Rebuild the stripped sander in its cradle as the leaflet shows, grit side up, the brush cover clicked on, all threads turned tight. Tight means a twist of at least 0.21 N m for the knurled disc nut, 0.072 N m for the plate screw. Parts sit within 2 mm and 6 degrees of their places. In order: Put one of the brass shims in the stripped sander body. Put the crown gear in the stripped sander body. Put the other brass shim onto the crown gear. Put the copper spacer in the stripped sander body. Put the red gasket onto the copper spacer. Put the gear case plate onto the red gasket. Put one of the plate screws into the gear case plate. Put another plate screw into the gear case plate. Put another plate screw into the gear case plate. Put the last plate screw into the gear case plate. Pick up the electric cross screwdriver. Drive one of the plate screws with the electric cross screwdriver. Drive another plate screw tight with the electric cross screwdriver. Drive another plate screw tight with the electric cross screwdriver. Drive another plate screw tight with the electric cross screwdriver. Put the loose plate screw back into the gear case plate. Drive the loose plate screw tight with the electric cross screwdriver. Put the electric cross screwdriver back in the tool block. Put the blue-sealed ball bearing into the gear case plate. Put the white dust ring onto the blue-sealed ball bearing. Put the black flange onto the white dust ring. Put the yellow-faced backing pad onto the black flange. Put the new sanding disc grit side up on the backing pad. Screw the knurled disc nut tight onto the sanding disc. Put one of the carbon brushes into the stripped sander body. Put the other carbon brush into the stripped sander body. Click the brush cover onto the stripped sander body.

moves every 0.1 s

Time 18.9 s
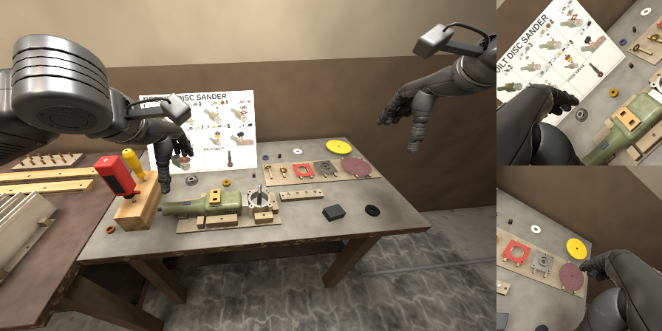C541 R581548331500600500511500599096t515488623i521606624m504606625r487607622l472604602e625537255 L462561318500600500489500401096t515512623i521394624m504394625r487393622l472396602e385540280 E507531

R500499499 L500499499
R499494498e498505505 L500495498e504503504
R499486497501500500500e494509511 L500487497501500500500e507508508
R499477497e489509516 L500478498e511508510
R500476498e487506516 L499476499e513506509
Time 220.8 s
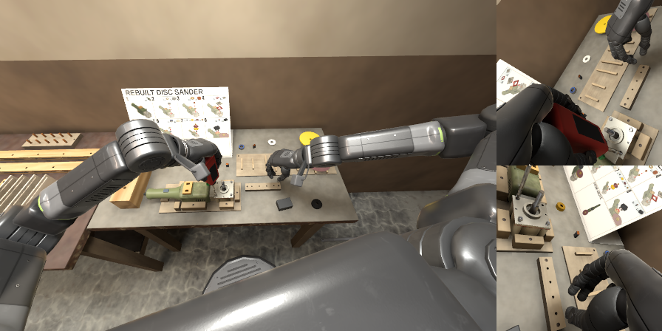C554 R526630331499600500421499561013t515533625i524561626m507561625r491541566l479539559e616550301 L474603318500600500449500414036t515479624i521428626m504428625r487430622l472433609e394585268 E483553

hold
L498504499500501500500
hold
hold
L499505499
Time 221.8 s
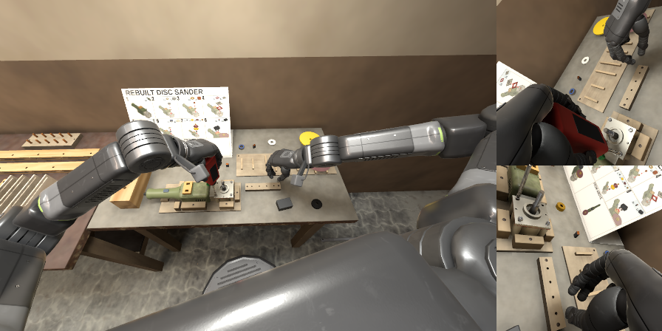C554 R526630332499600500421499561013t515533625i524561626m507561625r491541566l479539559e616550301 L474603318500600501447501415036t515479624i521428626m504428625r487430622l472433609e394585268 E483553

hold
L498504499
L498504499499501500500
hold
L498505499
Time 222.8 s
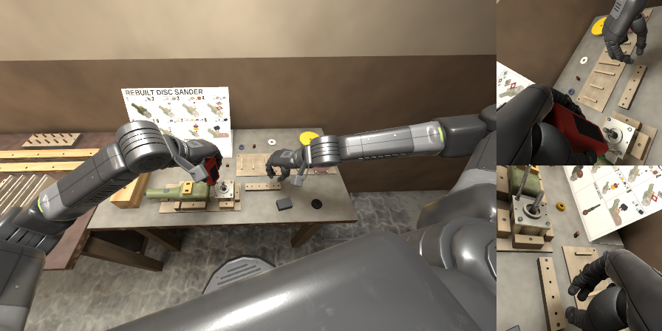C554 R526630331499600500421499561013t515533625i524561626m507561625r491541566l479539559e616550301 L474604318500600500446500416036t516479624i520428626m504428625r488430622l472433609e393585268 E483553

L498504499
hold
L498505499
hold
L499498500500500500500t497464487i500522494r501504499
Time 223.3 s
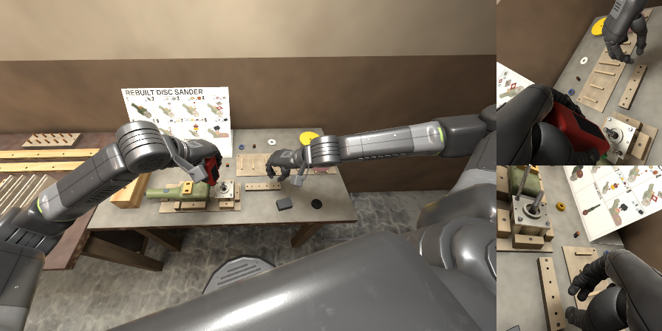C554 R526630332499600500421499561013t515533625i524561626m507561625r491541566l479539559e616550301 L473604318500600500446501416035t521478624i520427626m504429625r488432622l472433609e393585267 E483553

hold
Lt492464486i501524493m501510497
hold
Lt487464486m501508497r500501500
hold
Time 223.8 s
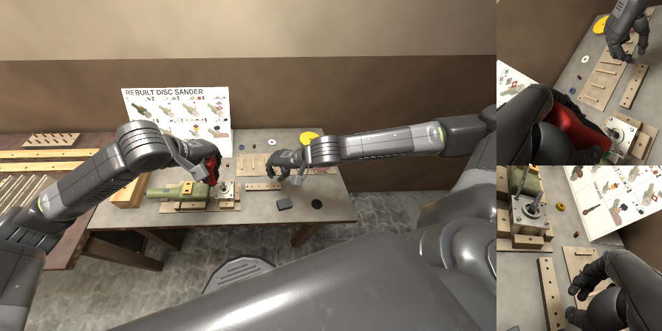C554 R526630331499600500421499561013t515533625i524561626m507561625r491541566l479539559e616550301 L473603318500600500448500415034t525478624i520427626m504431625r488435621l472433609e394585268 E483553

Lt485464486
L499499499
hold
L499499500500499500500
L499499500500494500500
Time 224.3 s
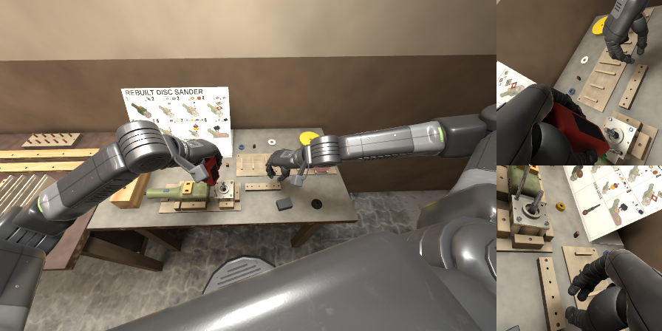C554 R526630331499600500421499561013t515533625i524561626m507561625r491541566l479539559e616550301 L474603318500600500447500415036t517478624i521427626m504428625r488430622l472433609e394585268 E483553

L499499500500488499500
L499499499501485499500t494464486i499522493m501512496r501507498
L499499499501485500500
L499498499500485500500t498464487i499520494r501508498
L499498500500487500500
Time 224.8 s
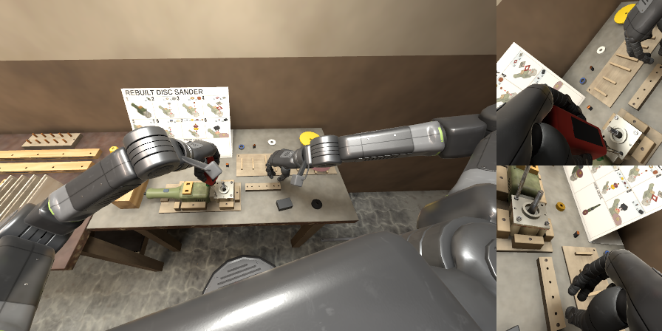C554 R526630331499600500421499561013t515533625i524561626m507561625r491541566l479539559e616550301 L473603318500600500468500405036t509479623i521430625m505428625r488427623l472433609e397586270 E483553

L499498499500492500500t504463487i500518495r500508498
hold
Lt506463487m499512496
hold
Lt507463487
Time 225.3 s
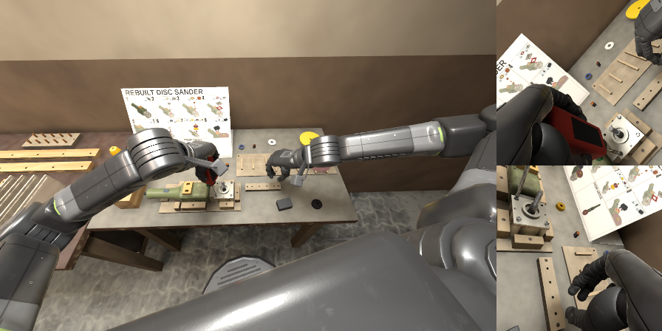C554 R526630331499600500421499561013t515533625i524561626m507561625r491541566l479539559e616550301 L473603318500600500475500403036t509480623i522430625m505428625r488427622l472433609e398587270 E483553

hold
Lt508463487
hold
L499498499
L499497499
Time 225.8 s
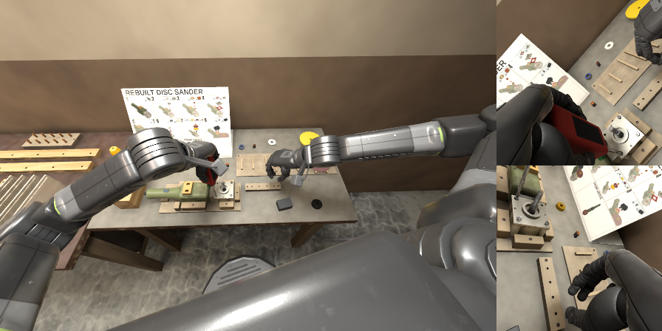C554 R526630331499600500421499561013t515533625i524561626m507561625r491541566l479539559e616550301 L473603318500600500474500403036t513480624i522430626m504428625r488429622l472433609e398587270 E483553

hold
L499496499
L499495499t506462487
L499493499
L499493499
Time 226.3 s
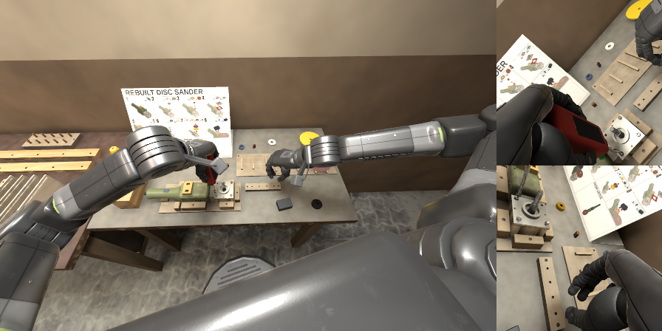C554 R526630331499600500421499561013t515533625i524561626m507561625r491541566l479539559e616550301 L473602318500600500474500403036t515479624i522429626m504428625r488430622l472433609e398586271 E483553

Li498520494
hold
hold
L499495499
L501491498
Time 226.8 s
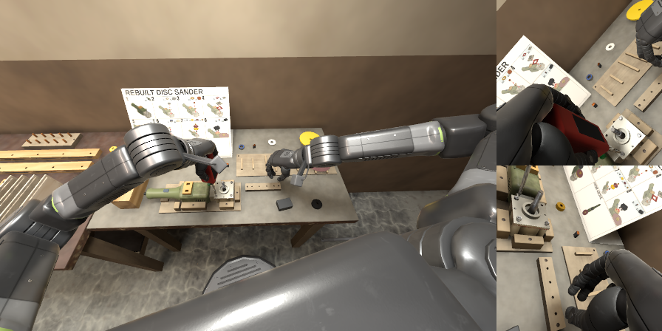C554 R526630331499600500421499561013t515533625i524561626m507561625r491541566l479539559e616550301 L473601318500600500474500403036t517479624i520428626m504429625r488430622l472433609e398586271 E483553

L506486498500503500500
L514486497500507500500
L524490497501513501500t501463487
L532497496501517501500
L530504496501516501500
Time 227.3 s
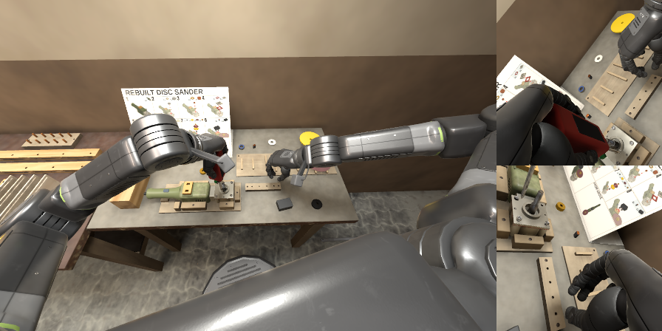C554 R526630331499600500421499561013t515533625i524561626m507561625r491541566l479539559e616550301 L480597318499600501464501407036t517479624i520428626m504429625r488430622l472433609e403583276 E483553

L521507498500511500500
L510506498500506500500
hold
Lt500463487i501521494
hold
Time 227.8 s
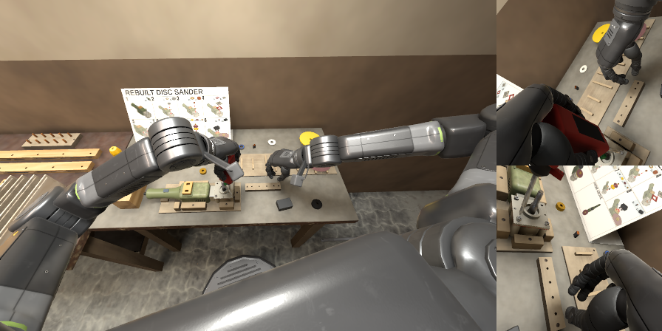C554 R526630331499600500421499561013t515533625i524561626m507561625r491541566l479539559e616550301 L487600317499600501451500413036t517479624i520428626m504429625r488430622l472433609e406585278 E483553

hold
L499500500
L499502500
L499504500
L499504499
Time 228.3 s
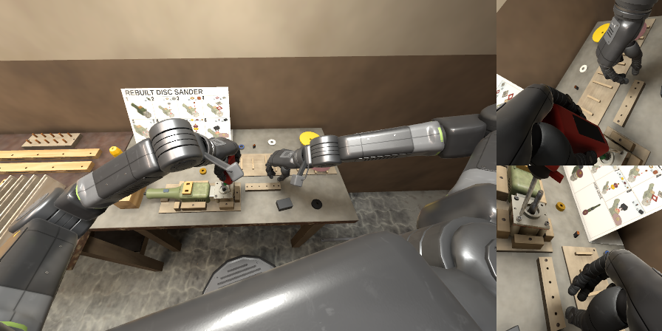C554 R526630331499600500421499561013t515533625i524561626m507561625r491541566l479539559e616550301 L487601317499600501451500413036t516479624i521429626m504428625r488430622l472433609e406585277 E483553

hold
L499500498
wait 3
L499499499
L499502499
L499505499
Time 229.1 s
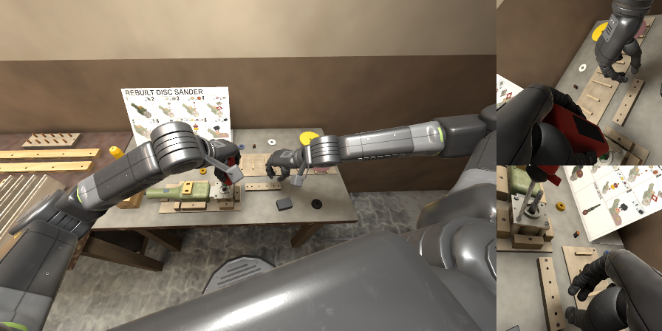C554 R526630331499600500421499561013t515533625i524561626m507561625r491541566l479539559e616550301 L487602317499600501451501413036t516479624i521429626m504428625r488430622l472433609e405586277 E483553

L499506499500501500500
L499506499
hold
hold
L499505499
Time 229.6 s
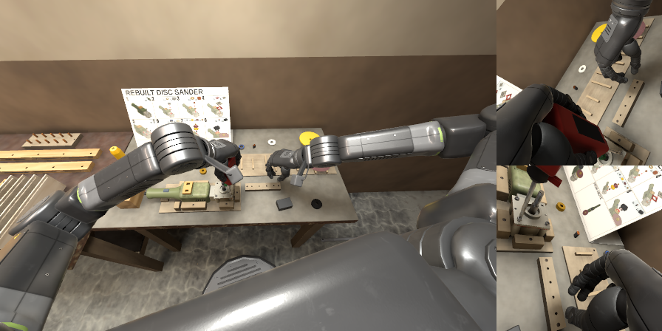C554 R526630331499600500421499561013t515533625i524561626m507561625r491541566l479539559e616550302 L487603318499600502450501413036t516479624i521429626m504429625r488430622l472433609e405586277 E483553

L499504499
L499504499500501500500
hold
L498504499
hold
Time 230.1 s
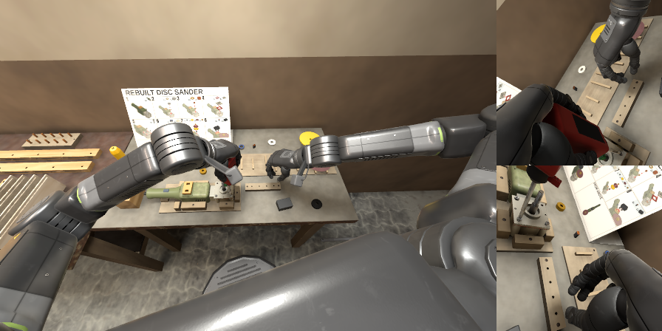C554 R526630331499600500421499561013t515533625i524561626m507561625r491541566l479539559e616550302 L487603318499600502450501414036t516479624i521429626m504429625r488430622l472433609e405586277 E483553

L498505499
L499505499499501500500
hold
hold
hold
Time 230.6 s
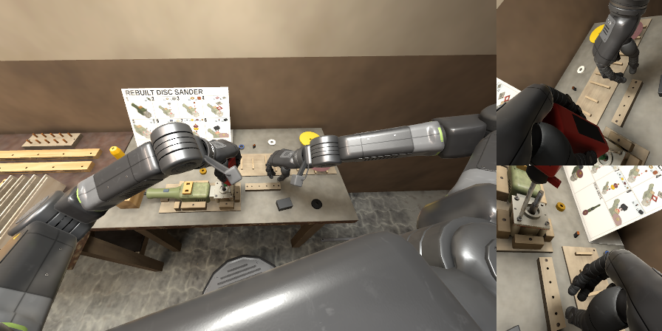C554 R526630331499600500421499561013t515533625i524561626m507561625r491541566l479539559e616550302 L487603318499600502449501414036t516479624i521429626m504429625r488430622l472433609e405586276 E483553

L498504499
L498504499500501500500
hold
L499504499
L499505499t500463486i499521494m500511497
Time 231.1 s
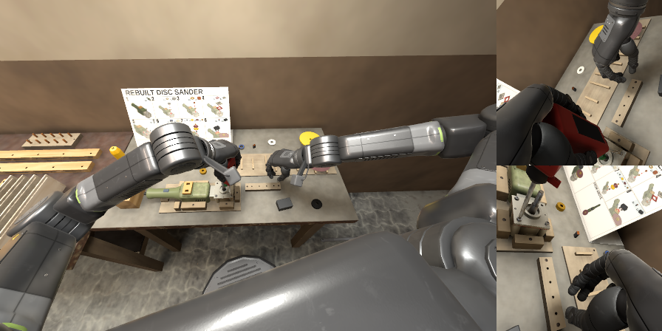C554 R526630331499600500421499561013t515533625i524561626m507561625r491541566l479539559e616550301 L487603318499600502448501414036t516479624i521429626m504429625r488430622l472433609e405586276 E483553

hold
L499504499499501500500
hold
L498505499
hold
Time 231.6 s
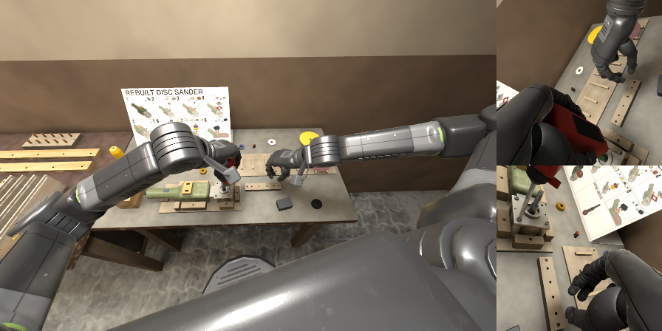C554 R526630331499600500421499561013t515533625i524561626m507561625r491541566l479539559e616550301 L487603318500600501447501415036t515479624i521429626m504428625r487430622l472433609e405586276 E483553

hold
L499504499500501500500
hold
L499505499
hold
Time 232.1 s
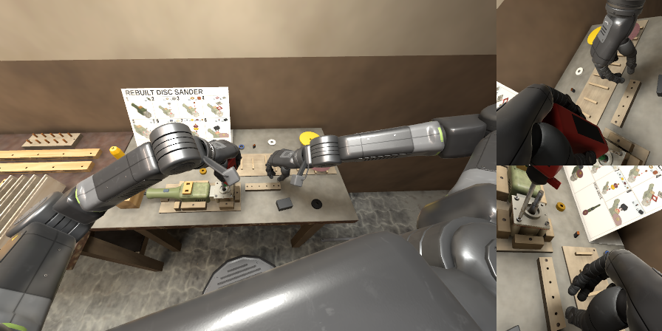C554 R526630331499600500421499561013t515533625i524561626m507561625r491541566l479539559e616550301 L487603318500600502447501415036t515479624i521428626m504428625r487430622l472433609e404587276 E483553

hold
hold
L498505499499501500500
hold
hold
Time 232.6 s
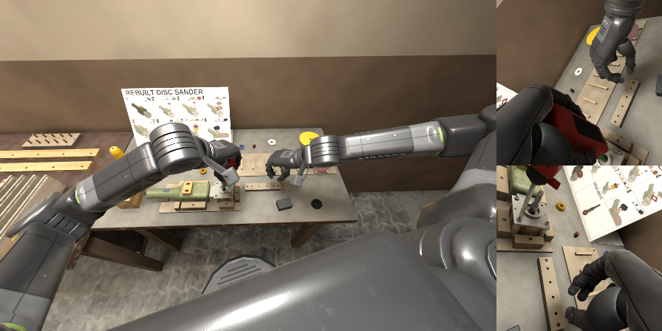C554 R526630331499600500421499561013t515533625i524561626m507561625r491541566l479539559e616550302 L487603318500600502446501416036t515479624i521428626m504428625r487430622l472433609e404587276 E483553

hold
L498504499500501501500
L498505499
hold
hold
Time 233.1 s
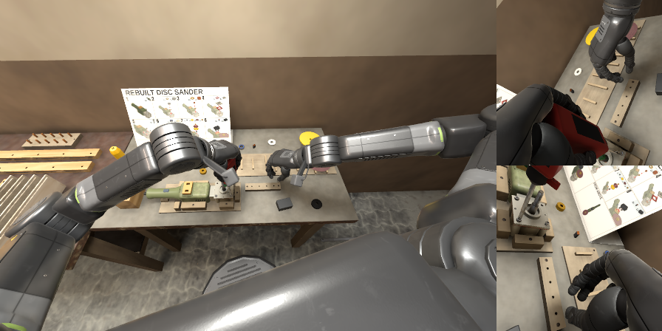C554 R526630331499600500421499561013t515533625i524561626m507561625r491541566l479539559e616550301 L487603318499600502445501416036t515479624i521428626m504428625r487430622l472433609e404586276 E483553

hold
hold
L498504499499501500500
hold
hold
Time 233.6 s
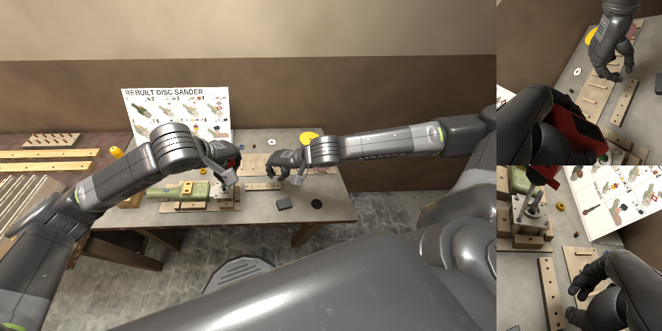C554 R526630331499600500421499561013t515533625i524561626m507561625r491541566l479539559e616550301 L487604318499600502445501417036t515479624i521428626m504428625r487430622l472433609e404586276 E483553

L499505499
L499498499500500500500
hold
L500499499t495464487i500524493m501510497
hold
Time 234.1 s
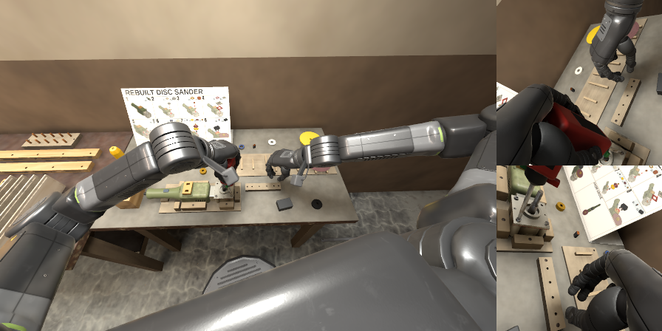C554 R526630331499600500421499561013t515533625i524561626m507561625r491541566l479539559e616550301 L487604318499600501446501416034t525478624i519427626m503431625r488434621l472433609e404586275 E483553

Lt489465486r500503499
Lt486465487m502507498
Lt484465487r500502500
hold
Lt486464486i502524493m501508497r500504499
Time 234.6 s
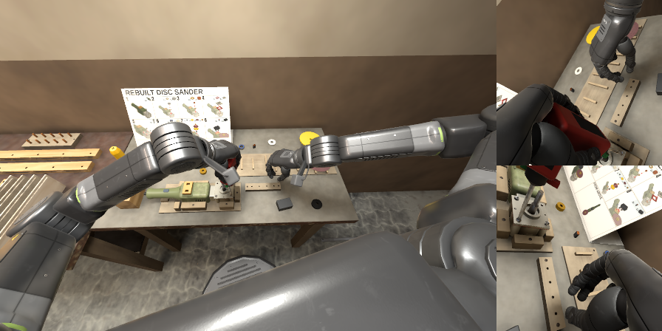C554 R526630331499600500421499561013t515533625i524561626m507561625r491541566l479539559e616550301 L487603318499600501446501416035t521478624i518427626m504430625r488434621l472433609e405586276 E483553

L498499499500499500500
L498498500500492500500
L499498500500486499500t492464486i501522493m501511496
L500498500500483499500
L500498499500483500500
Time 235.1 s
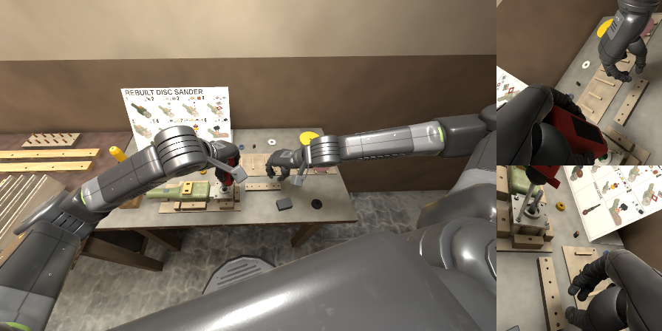C554 R526630331499600500421499561013t515533625i524561626m507561625r491541566l479539559e616550301 L487603318499600501456501410036t512480624i521429625m505428626r487429622l472433609e407587277 E483553

L499498499500483500500t498463487i500519495m500510497r501509497
L499498499500486500500t501463487i499518495
L499498499
Lt504464487r501510497
hold
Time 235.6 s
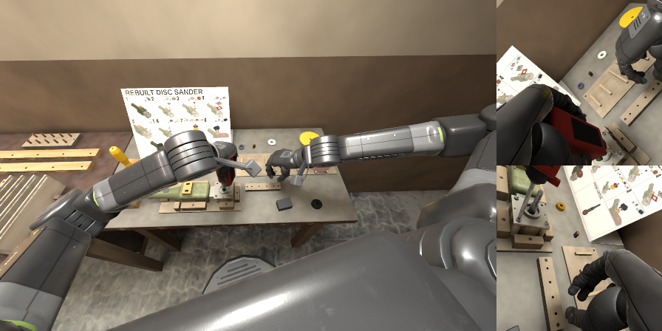C554 R526630331499600500421499561013t515533625i524561626m507561625r491541566l479539559e616550301 L487603318499600501476501403036t508480624i521430625m505428626r487428622l472433609e411588278 E483553

L499498499500500501500t506463487r501509497
hold
hold
L499498499500498500500t506463487r501508498
L499498499500497500500
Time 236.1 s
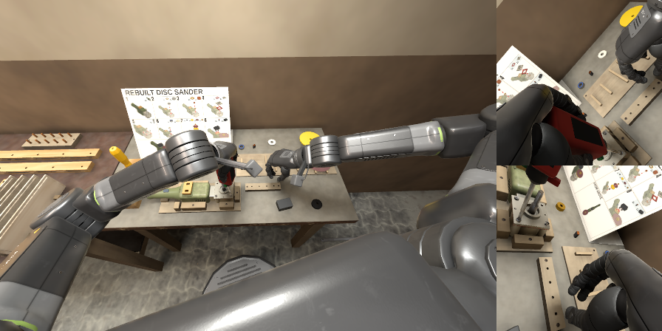C554 R526630331499600500421499561013t515533625i524561626m507561625r491541566l479539559e616550301 L487603318499600501476501403036t510480624i521430625m505428626r487428621l472433609e411588279 E483553

L499498499500497500500
L500497499500497500500t507463487
L500496499500497500500e501495504
L500495499500496500500e500491506
L499493499e497488506
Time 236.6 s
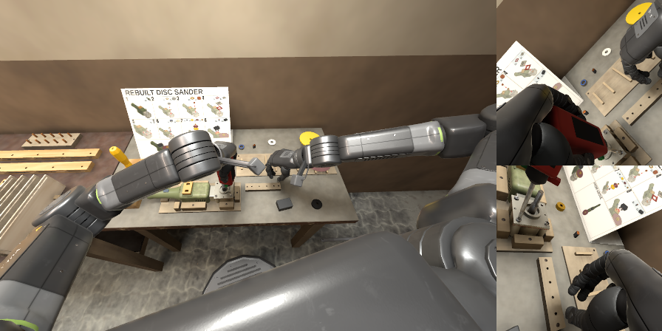C554 R526630331499600500421499561013t515533625i524561626m507561625r491541566l479539559e616550301 L487603318499600501482501402036t512480624i521429625m505428626r487429621l472433609e412587280 E483553

L499492498e497488506
L499494498t505463487e498491504
hold
hold
hold
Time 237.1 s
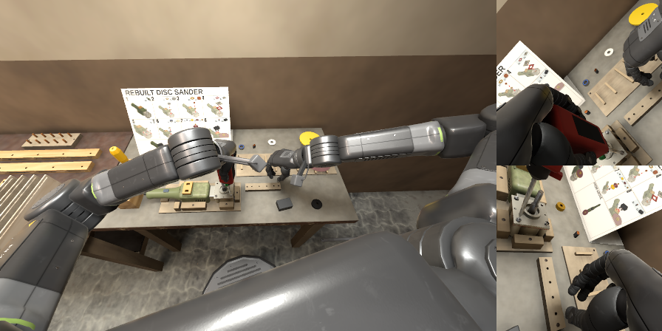C554 R526630331499600500421499561013t515533625i524561626m507561625r491541566l479539559e616550301 L487601318499600501484501401036t515480624i520429625m505429625r488430621l472433609e411584281 E483553

L499494499
L499490500500501500500
L500486506500505500500
L500487513500511500500
L499491522500517499500
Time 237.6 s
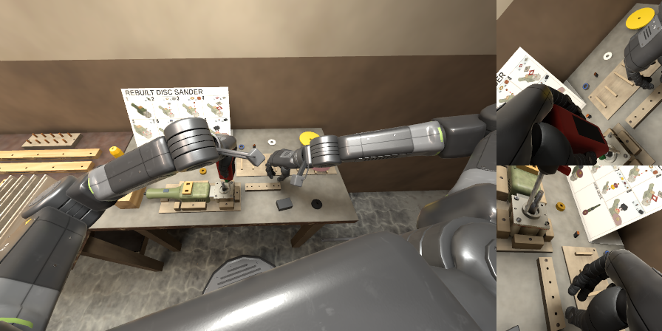C554 R526630331499600500421499561013t515533625i524561626m507561625r491541566l479539559e616550301 L487598320498600501478500403036t515480624i520429625m505429625r488430621l472433609e411581282 E483553

L499497528500522499500
L498504526500520499500t504462487m499510497r500507498
L499507519500516499500
L499506510500509500500
hold
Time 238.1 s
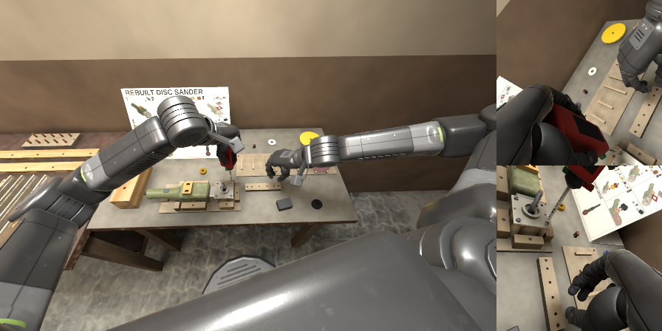C554 R526630331499600500421499561013t515533625i524561626m507561625r491541566l479539559e616550301 L487600331499600500452500413036t517479624i520428626m504429625r487431621l472433609e408580281 E483553

hold
hold
hold
L499500498
L499502498t501463487i500521495
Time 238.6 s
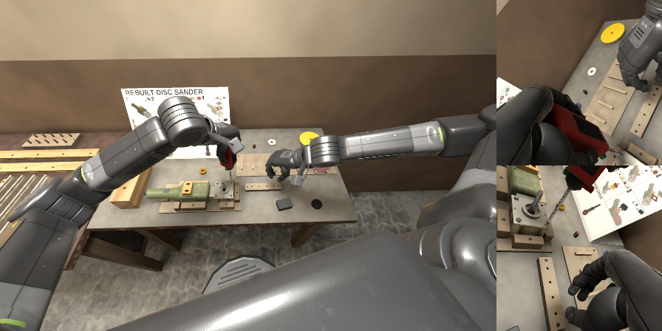C554 R526630331499600500421499561013t515533625i524561626m507561625r491541566l479539559e616550301 L487600331499600500451500413036t517479624i520428626m504429625r487431621l472433609e407580281 E483553

L499503498
L499503499
L499502499
hold
Lt500464487i500521494
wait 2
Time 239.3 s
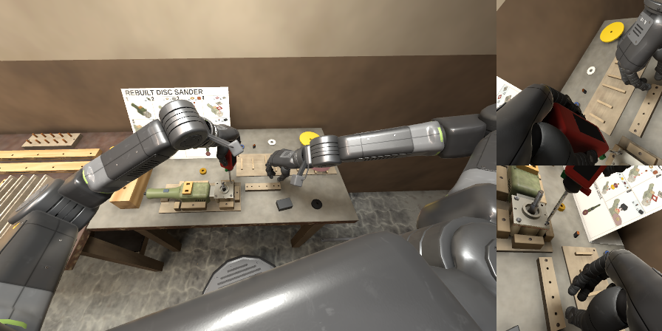C554 R526630331499600500421499561013t515533625i524561626m507561625r491541566l479539559e616550301 L487602331499600500451500413036t517479624i520428626m504429625r487431621l472433609e407581280 E483553

L499500499
L499502499
L499503499
L499504499500501500500t499464487
hold
L499504499
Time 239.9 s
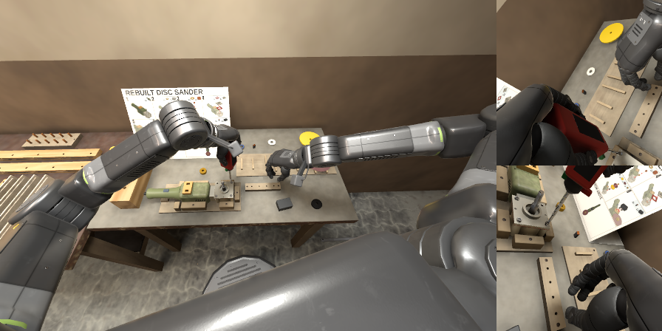C554 R526630331499600500421499561013t515533625i524561626m507561625r491541566l479539559e616550301 L487602331499600501450501413036t516479624i520428626m504429625r487431621l472433609e407582280 E483553

hold
hold
L498505498499501500500
hold
hold
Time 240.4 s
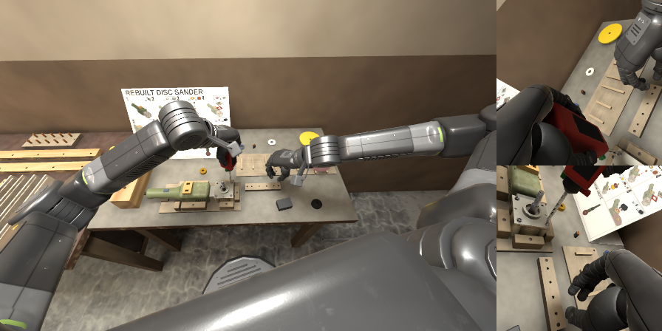C554 R526630331499600500421499561013t515533625i524561626m507561625r491541566l479539559e616550302 L487602331500600501450500414036t516479624i520428626m504429625r487431621l472433609e407582280 E483553

hold
hold
L499504499
L499504498499501500500t499464487m501510497r502507498
hold
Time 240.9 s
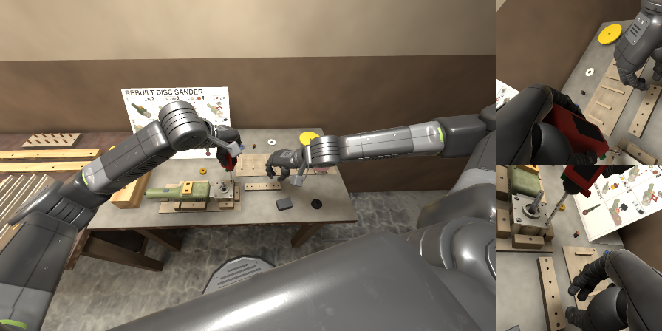C554 R526630331499600500421499561013t515533625i524561626m507561625r491541566l479539559e616550301 L487602331500600501449501414036t516479624i520428626m504429625r487431621l472433609e407582280 E483553

L498504499
hold
L499504500500501500500
hold
L499505499
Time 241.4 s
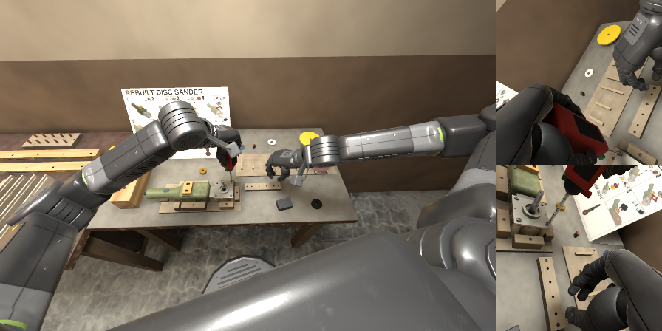C554 R526630331499600500421499561013t515533625i524561626m507561625r491541566l479539559e616550301 L487602331500600501448501414036t515479624i520429626m504429625r488430621l472433609e407582280 E483553

hold
hold
L498504498499501501500
hold
hold
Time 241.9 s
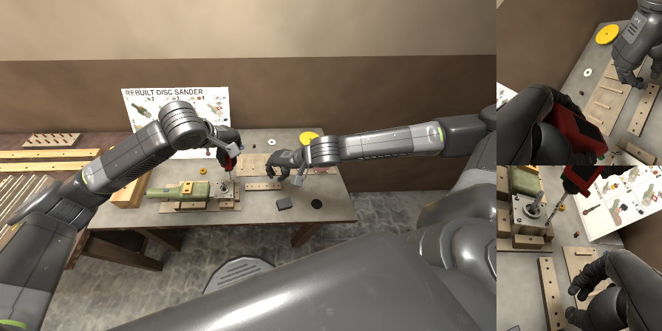C554 R526630331499600500421499561013t515533625i524561626m507561625r491541566l479539559e616550301 L487603331499600501447500415036t515479624i520429626m505429625r488430621l472433609e407582280 E483553

L499504499
L499505499
L498505499499501500500
hold
hold
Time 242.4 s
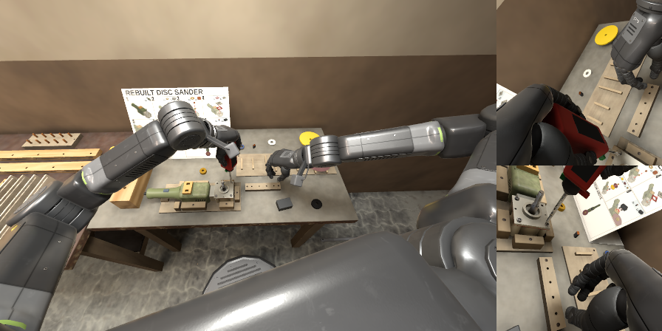C554 R526630331499600500421499561013t515533625i524561626m507561625r491541566l479539559e616550302 L487603331500600501447501415036t515479624i520429626m505429625r488430621l472433609e406582280 E483553

hold
L499504499
hold
L499504498500501500500
L498505498
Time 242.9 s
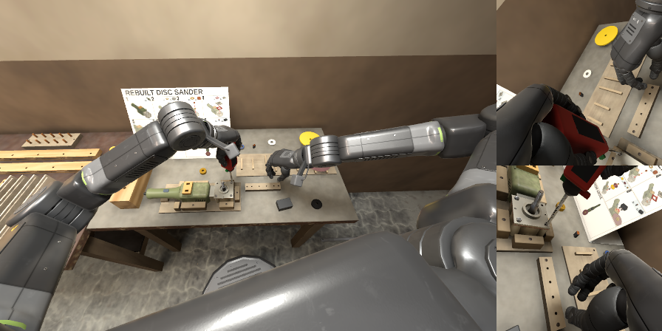C554 R526630331499600500421499561013t515533625i524561626m507561625r491541566l479539559e616550301 L487603331500600501446501416036t515479624i520429626m505429625r488430621l472433609e406582280 E483553

hold
hold
L499504500499501501500
L499504500
hold
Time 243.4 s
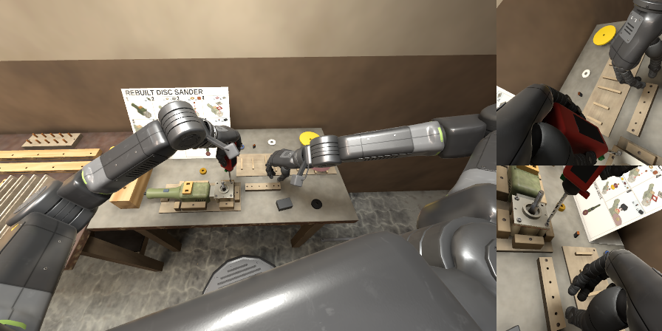C554 R526630331499600500421499561013t515533625i524561626m507561625r491541566l479539559e616550301 L487603331499600501445500416036t515479624i520429626m505429625r488430621l472433609e406582280 E483553

L498505499
hold
hold
L499504499499501500500
hold
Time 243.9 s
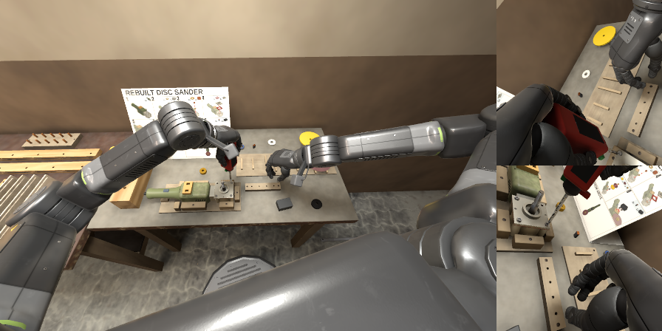C554 R526630331499600500421499561013t515533625i524561626m507561625r491541566l479539559e616550301 L487603331500600501444501417036t515479624i520429626m505429625r488430621l472433609e406582280 E483553

L498505499
hold
hold
L499505498499501500500
hold
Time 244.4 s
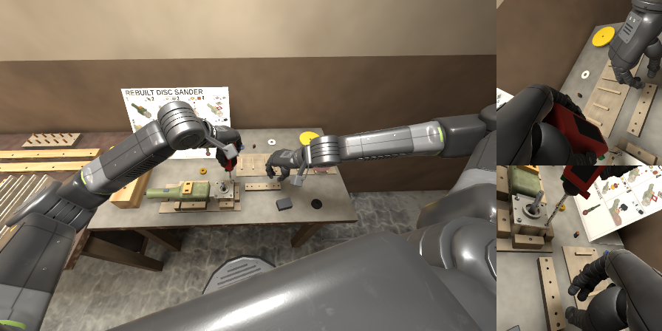C554 R526630331499600500421499561013t515533625i524561626m507561625r491541566l479539559e616550302 L487603331500600501444501417036t515479624i520429626m505429625r488430621l472433609e406582280 E483553

hold
hold
hold
hold
L498504499499501500500
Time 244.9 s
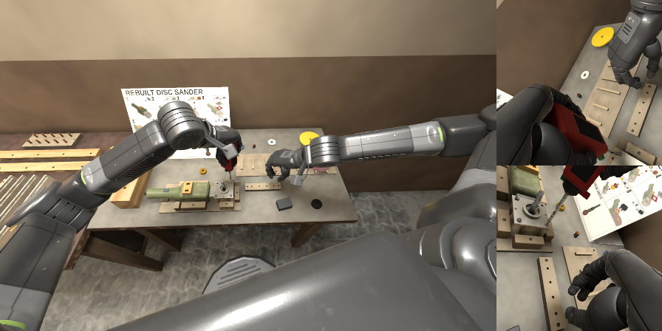C554 R526630331499600500421499561013t515533625i524561626m507561625r491541566l479539559e616550302 L487603331500600501443501418036t515479624i520429626m505429625r488430621l472433609e406582280 E483553

hold
L498505499
Lt501463487m500509498r500507498
hold
hold
